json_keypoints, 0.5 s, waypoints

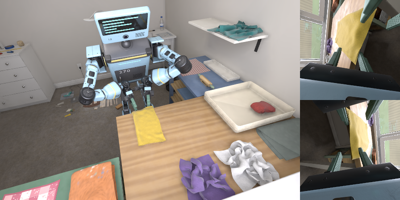R 429 -36 754, 90 19 -40, 41 0 91, 51. L 466 58 782, 90 -20 -40, -40 1 -92, 51. Base. Camera 1276 -78 1488, -77 14 -63, 25 97 -8
{"right": {"points": [321.6, -58.8, 802.2, 414.8, -35.7, 721.8, 443.7, -35.6, 787.1]}, "left": {"points": [358.5, 81.7, 829.3, 451.7, 58.6, 749.0, 480.5, 57.9, 814.3]}, "base": [0.0, 0.0, 0.000]}

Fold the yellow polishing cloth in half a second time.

{"right": {"points": [321.7, -58.9, 802.2, 414.8, -35.8, 721.8, 443.8, -35.6, 787.1]}, "left": {"points": [358.6, 81.8, 830.1, 461.8, 58.5, 772.5, 470.6, 58.2, 792.5]}}
